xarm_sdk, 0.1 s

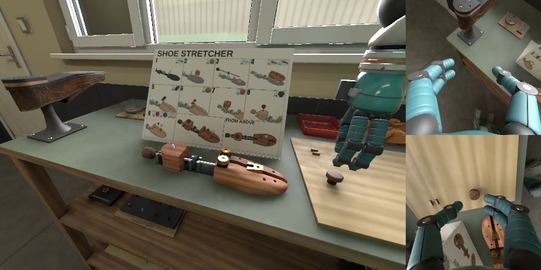R 414 -311 81, -1 0 -100, -81 58 1, 38, tips 0 -28 145, 12 26 146, -12 26 147. L 507 349 259, 60 16 -79, 26 -97 0, 69, tips 0 44 145, 12 -43 147, -12 -43 147. Base. Head -7 28. Camera 197 -11 253, 88 -11 -46, -12 -99 0
right.set_servo_cartesian([414.5, -311.5, 81.0, 179.2, -0.3, -125.5])
right.set_gripper_position(253)
right.move_thumb(0.0, -28.2, 144.9)
right.move_index(11.5, 26.4, 146.4)
right.move_middle(-11.5, 26.4, 146.6)
left.set_servo_cartesian([506.7, 349.0, 259.2, 179.9, -38.3, 15.0])
left.set_gripper_position(468)
left.move_thumb(0.0, 43.9, 145.5)
left.move_index(11.5, -42.6, 146.7)
left.move_middle(-11.5, -42.5, 146.6)
base.move(0.0, 0.0, 0.0)
head.move(-7.0, 27.5)

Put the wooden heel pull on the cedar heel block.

right.set_servo_cartesian([414.5, -311.5, 78.0, 179.2, -0.3, -125.5])
right.set_gripper_position(256)
right.move_thumb(0.0, -28.5, 145.0)
right.move_index(11.5, 27.0, 146.1)
right.move_middle(-11.5, 26.7, 146.7)
left.set_servo_cartesian([506.6, 348.8, 259.1, 179.9, -38.3, 15.0])
left.set_gripper_position(470)
left.move_index(11.5, -42.7, 146.7)
left.move_middle(-11.5, -42.9, 146.7)
base.move(-0.1, -0.2, 0.0)
head.move(-6.9, 27.5)
